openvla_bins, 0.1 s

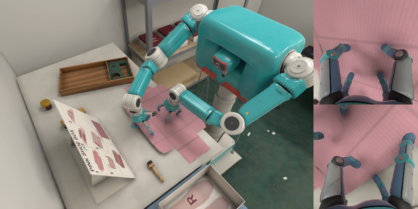R -74 100 1103, 19 53 83, -79 58 -19, 42, tips 0 -23 111, 94 0 111, 0 33 115, -95 0 110. L 66 41 1163, -16 47 87, 98 21 7, 92, tips 0 54 123, 53 0 123, 0 -52 123, -51 0 123. Base. Camera 927, 0 -66 -75

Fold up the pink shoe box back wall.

132 120 123 127 128 130 54 128 128 128 128 128 128 128 127 127 128 128 128 128 128 128 128 128 128 185 128 128 128 128 128 128 128 128 128 128 128 128 128 128 128
